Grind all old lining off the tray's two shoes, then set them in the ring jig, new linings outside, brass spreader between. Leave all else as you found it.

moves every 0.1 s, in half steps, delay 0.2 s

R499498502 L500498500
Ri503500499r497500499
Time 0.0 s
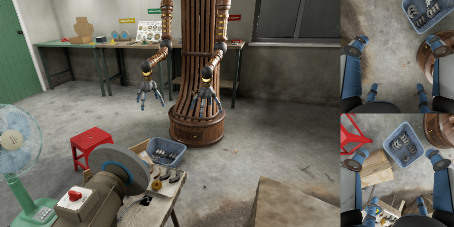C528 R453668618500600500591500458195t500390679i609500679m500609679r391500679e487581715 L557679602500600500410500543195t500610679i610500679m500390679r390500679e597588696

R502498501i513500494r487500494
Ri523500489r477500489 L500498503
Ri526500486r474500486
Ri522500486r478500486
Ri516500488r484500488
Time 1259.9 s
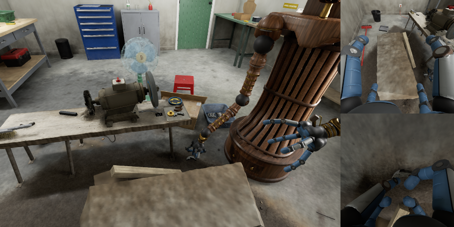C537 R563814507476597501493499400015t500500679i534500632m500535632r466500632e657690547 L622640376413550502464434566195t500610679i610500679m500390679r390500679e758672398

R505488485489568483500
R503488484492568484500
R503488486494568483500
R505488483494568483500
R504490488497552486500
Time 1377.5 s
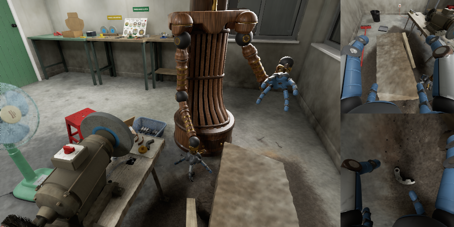C530 R539786520500600500468500405119t500428679i645500658m500567679r354500658e519663607 L648613489453550427425434503195t500610679i610500679m500390679r390500679e699645617

Rt500502500m500496500
Rt500509499i496500504m500486498r503500502
Rt500501500i501500500m500499500r500501500
Rt500501500m500503500r499500499
hold
hold
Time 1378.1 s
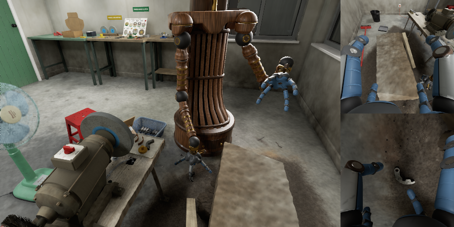C530 R539786520500600500468500405109t500434679i645500658m500563679r354500658e519663607 L648613489453550427425434503195t500610679i610500679m500390679r390500679e699645617

hold
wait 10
R502506488500494500500t500502500m500497500
R505514478500488500500t500508499i499500500m500489498r504500503
R508518475498486499500t500502500i501500499m500497500r501500500
R508518478498486499500i503500497m500501500r499500499
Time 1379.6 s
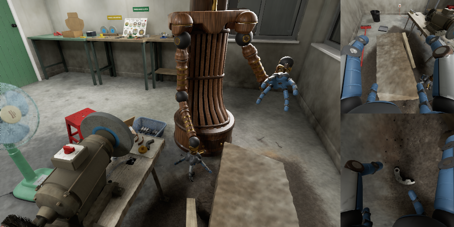C530 R539787518500600500471500404109t500435679i644500659m500564679r354500657e522662604 L648613489453550427425434503195t500610679i610500679m500390679r390500679e699645617

R505518481500488500500i505500496
R503518484500492500500t500499500i505500496
R502520491
R501520498499498502500i501500499
R500522500
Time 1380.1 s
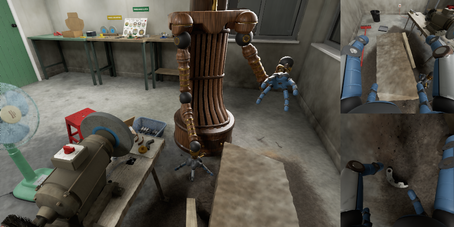C530 R541793513501600500481501402106t500437679i646500658m500562679r354500657e529661595 L648613489453550427425434503195t500610679i610500679m500390679r390500679e699645617

R500520500
R500510500
hold
hold
hold
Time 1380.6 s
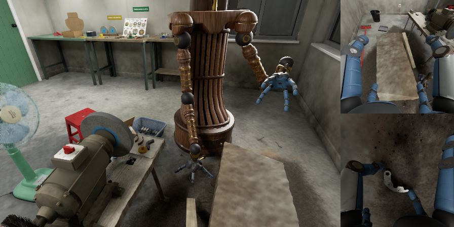C530 R541798513500600500482500402106t500437679i645500659m500563679r354500657e531660592 L648613489453550427425434503195t500610679i610500679m500390679r390500679e699645617

R500502503t500503500m500497500
Rt500505500m500495500
hold
Rt500505500m500495500
Rt500505500m500495500
